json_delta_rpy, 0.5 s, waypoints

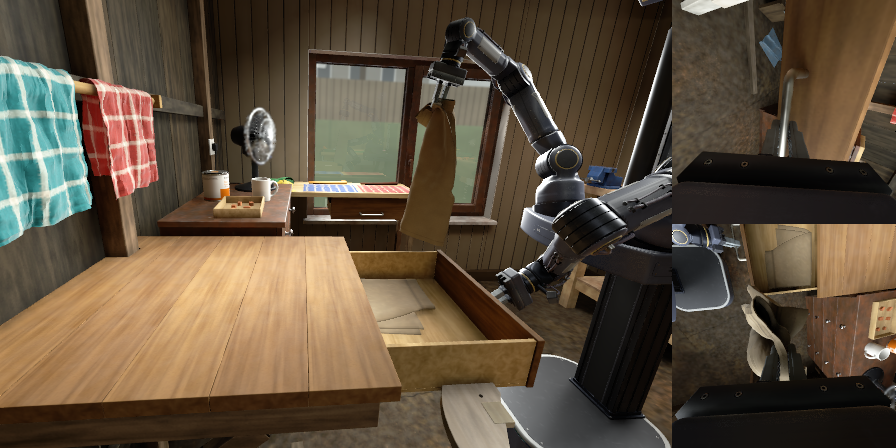R 508 -238 1252, 21 1 -98, 98 1 21, 10. L 419 82 688, 82 1 -57, 57 2 82, 12. Base. Camera 926 845 1156, -8 -96 -28, -100 8 4

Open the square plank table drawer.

{"right": {"position": {"x": -1.1, "y": 0.3, "z": 1.2}, "grip": 0.05}, "left": {"position": {"x": -3.5, "y": -0.1, "z": 0.6}, "grip": 0.00}, "base": {"forward": 0.1, "left": 0.0, "turn_left": 0.0}}
